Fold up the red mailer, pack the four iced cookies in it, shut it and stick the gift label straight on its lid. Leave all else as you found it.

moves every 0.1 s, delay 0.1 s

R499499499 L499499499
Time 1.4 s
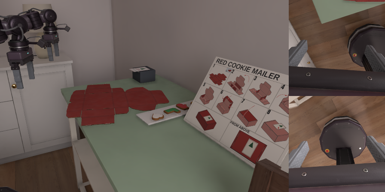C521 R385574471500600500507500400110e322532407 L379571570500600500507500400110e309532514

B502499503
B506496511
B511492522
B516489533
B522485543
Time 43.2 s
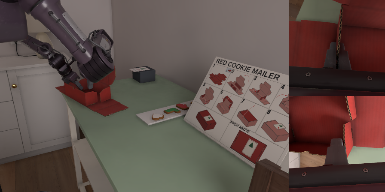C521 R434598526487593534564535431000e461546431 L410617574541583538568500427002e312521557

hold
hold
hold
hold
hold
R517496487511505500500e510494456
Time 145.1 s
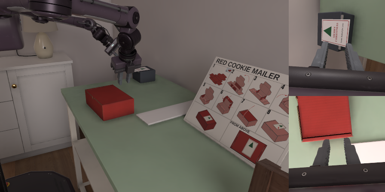C521 R478579488485589542587492548026e443498401 L472584618573568507437571470032e349516616

L493524507501513475500
L497523506502513475500
L504520503503513477500
L513515501503513481500
L520511499503511486500
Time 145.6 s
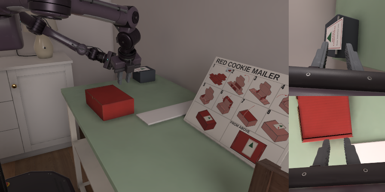C521 R478579488485589542587492548026e443498401 L472597621594531486467593484032e343531612

L522509496502506492500
L519506495500502496468
L509502497
hold
hold
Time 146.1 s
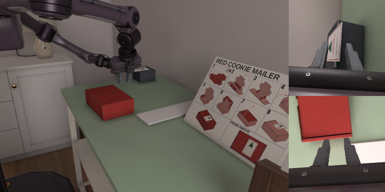C521 R478579488485589542587492548026e443498401 L482600619596520479477597488028e359541600

hold
hold
hold
L498502499500500501500
hold
hold
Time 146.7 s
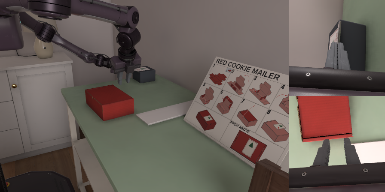C521 R478579488485589542587492548026e443498401 L481600620596519479478597489000e359541600

L499487500
L499471500
L496458497501500498500
L489458491502500497500
L486470474502500497500
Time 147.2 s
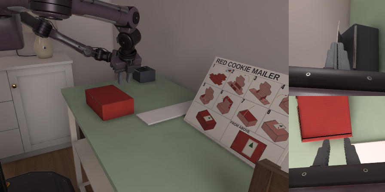C521 R478579488485589542587492548026e443498401 L481587619596519479479597489000e352535607

L484485457501500498500
L484495446500499499500
L485498444
L484500442
L484499442500499499500
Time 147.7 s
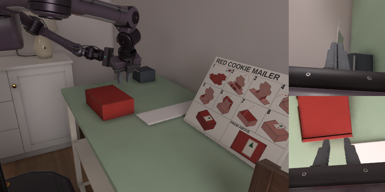C521 R478579488485589542587492548026e443498401 L472581593597517481481598490000e338532612

L484499443
L484499443500499500500
L484499443500499500500
L484499443
L484499443500499499500
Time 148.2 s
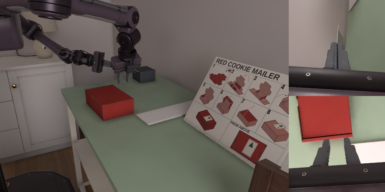C521 R478579488485589542587492548026e444498401 L463581561597517483481598490000e335538609

L484499444e510520484
L484500443500499500500e512521481
L485500443e512524476
L484499443499499500500e512526471
L484500445499498500500e512526467
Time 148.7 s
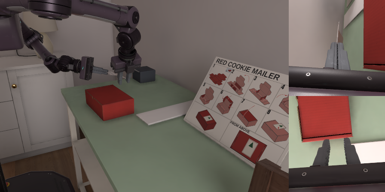C521 R478579488485589542587492548026e444498401 L454581530597517485482598490000e339550599

L486508452499499501500
L488514462499499502500
L493510479499499502500
L497503494
hold
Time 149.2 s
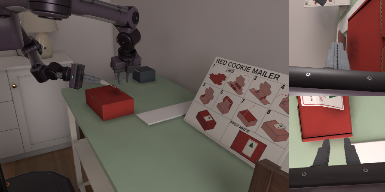C521 R478579488485589542587492548026e444498401 L449585510597519487479597488000e343561583

hold
L499499500
hold
R492503512500499501500 L499502500
R481511533501498504500 L499508500499500501500
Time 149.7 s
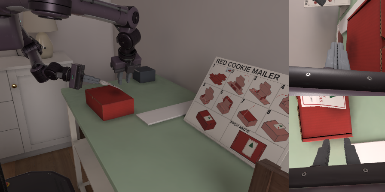C521 R478579488485589542587492548026e444498401 L449585510597519487479597488000e343561583

R474517547502498506500 L498512501
R472518551503498506500 L498511501
R475523544503499505500 L498510500499500501500
R481532531502499504500 L497510498498500503500
R488533518502500501500 L496511498498500504500
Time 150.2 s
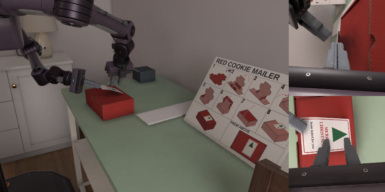C521 R465591512474585545586499551026e453503416 L449591510597521486477596486000e342562582

R495525507503502497500 L496511498497500505500
R499514500501501499500 L497507499497500504500
R499508498497497504500 L499500499
R499507499495496505500e507498519 L499498500500501499513
L500497500500501499500
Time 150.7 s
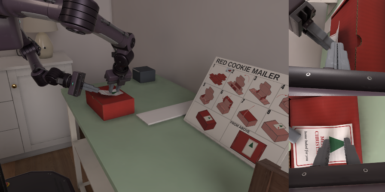C521 R463599516470584545585503553026e455508422 L447596509595528486470594482000e341563581

L500497500
hold
hold
hold
L494501502
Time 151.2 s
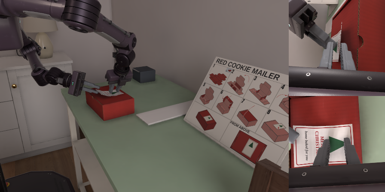C521 R464600516469585543584504554026e456507425 L447595509595527485471594483013e341562582

L486500503
R499504498500502498500 L480500504e491497507
R499504498503504494500 L478500503e490497508
R499500498503504495500 L477497513500500500520e485493515
R498494497499501500500 L473491530e477483528
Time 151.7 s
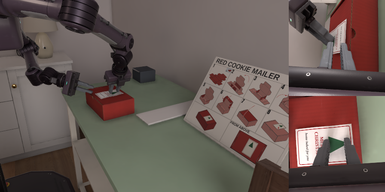C521 R464600516475584547586497551026e455508421 L439596511595527485470594483013e337561585

R491489495498499502500 L471487542e471474536
R480488490499499501500 L470487545e469468535
R474493484 L470487544e468464532
R473500483 L471486543e467461529
R480509487501501499500 L471487544e467457525
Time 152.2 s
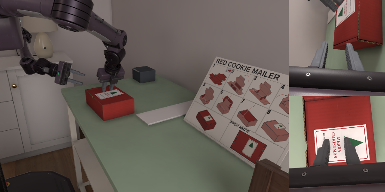C521 R455596511474585546586500551026e452506415 L423589534595527485470594483033e321547602

R491514494502503496500 L472488545
R497512498502503496500 L478491535
R498506499502501498500 L489495515
R499503500499498502500 L498499502
R499503500495495507500
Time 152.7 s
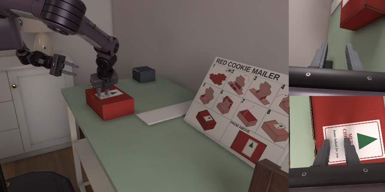C521 R451600508478584549587494548025e448507409 L413584551595527485470594483033e307527611

R499503500495494508500
R499503500
L499499500
hold
hold
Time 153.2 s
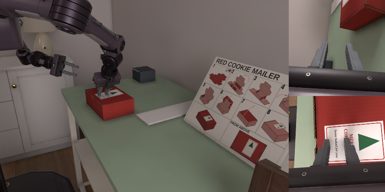C521 R451600508469585544584504553026e451507414 L413584551595527485470594483033e307527611

R501484496500502498500
R505466490501503495534
R515464477501503494500
R522472465500503494500
R526477460499503494500
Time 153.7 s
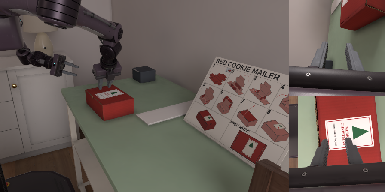C521 R456588501477586545587497550039e447503406 L413584551595527485470594483033e307527611

R527479460499502494500
R527479460499502494500
R525480463499503494500
R514487477
R503495492499500499500
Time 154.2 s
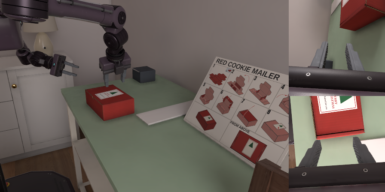C521 R470577479490589545588487545060e433499391 L413584551595527485470594483033e307527611

hold
hold
hold
hold
R499500499
hold
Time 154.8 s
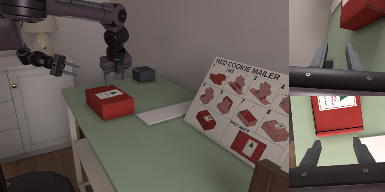C521 R470576479490589544588488546060e433499391 L413584551595527485470594483033e307527611

hold
hold
R499499500
hold
hold
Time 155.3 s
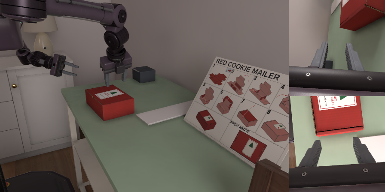C521 R471577479490589544588488546060e433499391 L413584551595527485470594483033e307527611

hold
hold
hold
hold
hold
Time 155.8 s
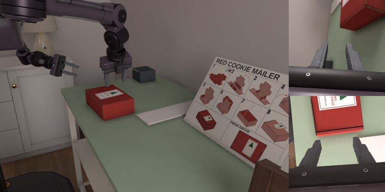C521 R471577479490589544588488546060e433499391 L413584551595527485470594483033e307527611

done
